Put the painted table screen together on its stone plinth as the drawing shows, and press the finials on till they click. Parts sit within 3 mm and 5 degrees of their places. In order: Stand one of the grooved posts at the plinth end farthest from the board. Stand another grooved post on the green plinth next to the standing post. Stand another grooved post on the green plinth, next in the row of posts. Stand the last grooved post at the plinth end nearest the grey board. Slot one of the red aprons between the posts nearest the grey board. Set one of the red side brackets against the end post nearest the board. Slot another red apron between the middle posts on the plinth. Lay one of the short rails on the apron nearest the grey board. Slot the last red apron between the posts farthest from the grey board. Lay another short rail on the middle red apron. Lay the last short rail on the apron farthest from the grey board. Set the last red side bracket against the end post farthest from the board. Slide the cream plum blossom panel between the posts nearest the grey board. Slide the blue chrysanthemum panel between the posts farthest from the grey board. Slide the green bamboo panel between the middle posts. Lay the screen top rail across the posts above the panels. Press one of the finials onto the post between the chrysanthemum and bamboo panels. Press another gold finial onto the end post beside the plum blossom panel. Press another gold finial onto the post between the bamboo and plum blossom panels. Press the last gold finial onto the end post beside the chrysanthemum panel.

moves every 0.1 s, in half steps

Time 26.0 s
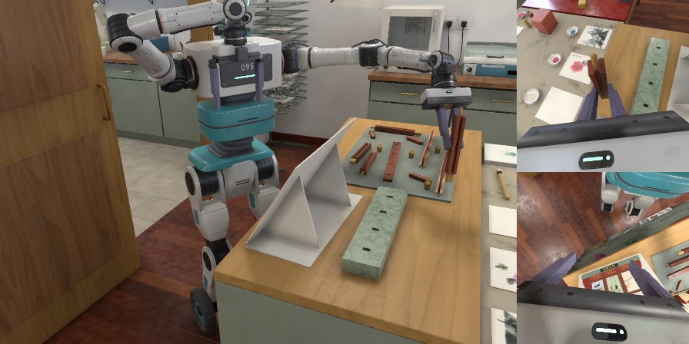C524 R485584557500600500587500549128e411529545 L636614526501577436400500498023e601565636

L500512500
hold
L498500500
hold
B500500492
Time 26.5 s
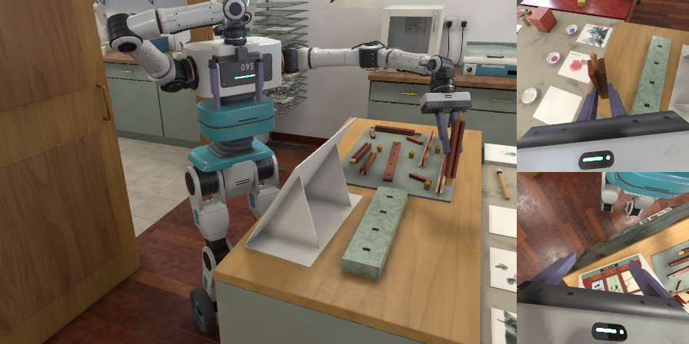C524 R484584557500600500587500549128e411529545 L636615526501577436400500498023e601566636

B500500478
L498500498 B500500463
L496500496 B500500450
R496500500 L496498498 B500500439
B500500433
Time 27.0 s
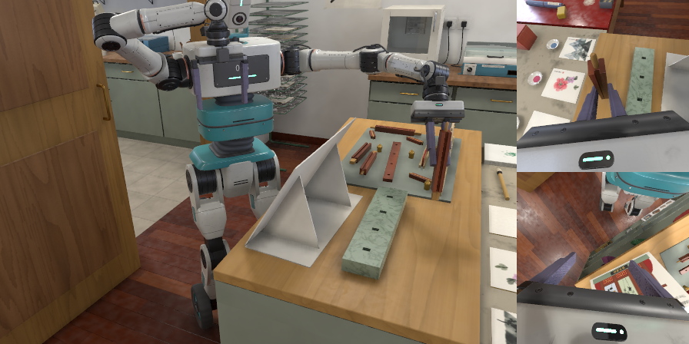C524 R470584556500600500594500535128e396529555 L615615502491577437401500514023e597566616

L498498500 B500500431
B500500432
L500500500 B500500436
B500500444
B500500455
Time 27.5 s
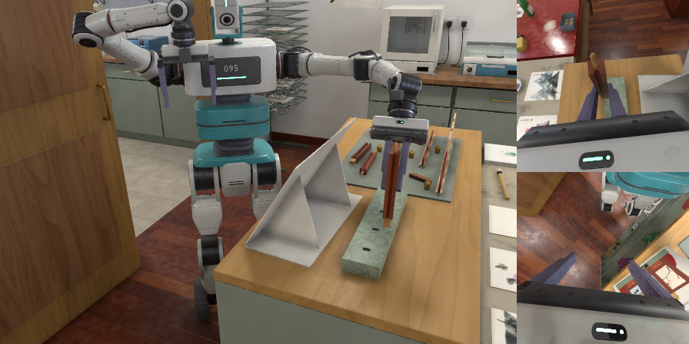C524 R447584559500600500599500511128e375529577 L573615471476577441407500538023e585566586

R502500500 B500500469
L504498500 B500500484
R504500500 L508500503
L506500503
hold
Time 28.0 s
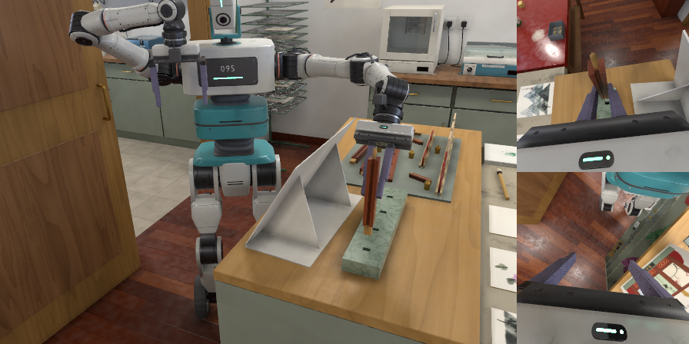C524 R442584561500600500600500505128e371529583 L564615465472577442410500543023e582566579

hold
L498502500
L496514498
L492526495
L494524495
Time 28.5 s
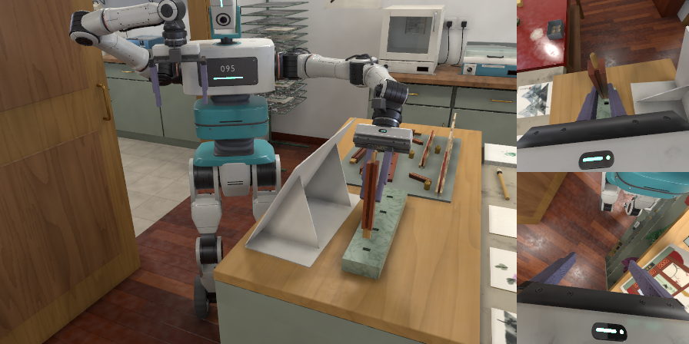C524 R442584561500600500600500505128e371529583 L563618465472577443410500543023e581567579

L498514498
L500506500500502500500
hold
hold
hold
L500498502
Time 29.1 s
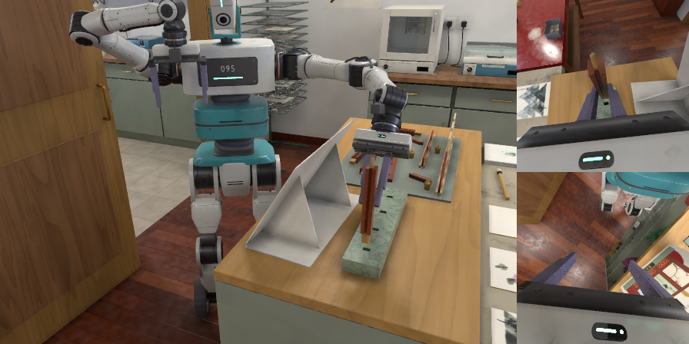C524 R442584561500600500600500505128e371529583 L562620465472577443410500544023e581568578

hold
hold
hold
L507514511
L512526521
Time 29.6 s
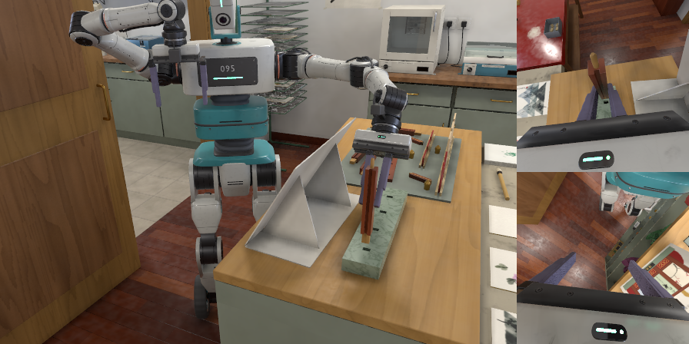C524 R442584561500600500600500505128e371529583 L563622466472577443410500544023e582569580

L512532519
L505532511
L500526502
L500518500
L500514500
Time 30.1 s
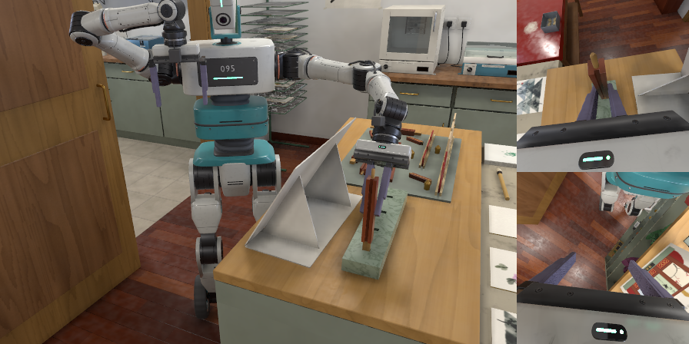C524 R442584561500600500600500505128e371529583 L564629468472577443410500544023e585572582

L500512500
hold
hold
hold
hold
L500516500
